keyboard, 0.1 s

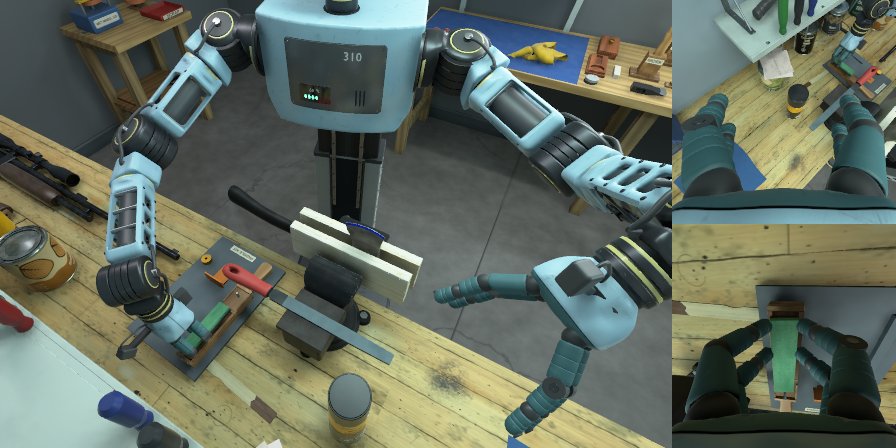R -293 697 272, 12 99 -4, -84 12 53, 24, tips 19 -19 130, 19 20 130, -19 20 131, -19 -20 130. L 152 365 130, -71 67 -23, -31 0 95, 112, tips 19 66 131, 19 -66 131, -19 -66 131, -19 66 131. Base. Camera 753, 0 77 64, 100 0 0

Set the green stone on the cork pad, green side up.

R> f2 x15
